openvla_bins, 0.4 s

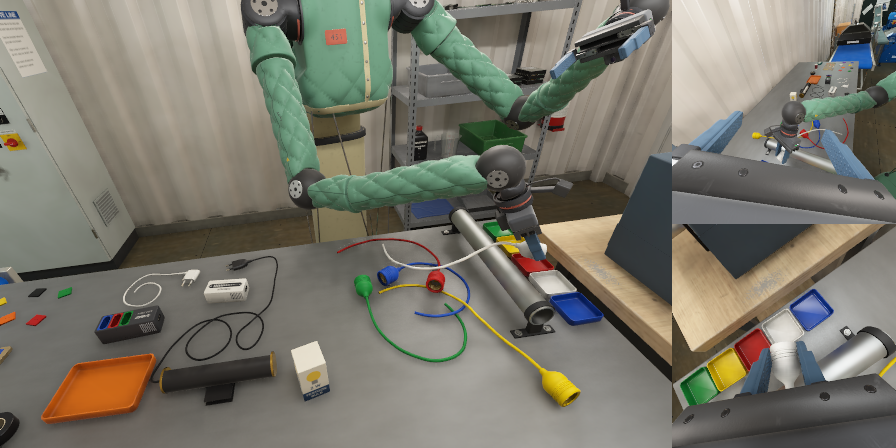R 432 52 708, 54 77 34, -28 54 -79, 35. L 488 -313 637, -73 63 -26, -41 -10 90, 110. Camera 571, -8 -84 -54

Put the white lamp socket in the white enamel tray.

132 131 131 128 128 128 67 128 128 128 128 128 128 255
